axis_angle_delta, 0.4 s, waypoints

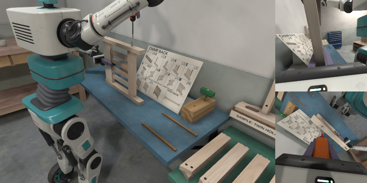R 369 -239 474, 21 7 -97, -33 94 0, 42. L 397 -41 162, -24 -97 0, -97 24 0, 20. Base. Camera -364 -839 563, 69 54 -49, 62 -79 1

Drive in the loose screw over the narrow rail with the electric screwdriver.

right position: -1.6 -0.6 -1.1; rotation: 0.76 0.64 -0.03 0.5; gripper: 3.2
left position: 0.0 0.0 0.0; rotation: 0.15 0.32 0.94 0.3; gripper: 0.0
base: 0.0 0.0 0.0
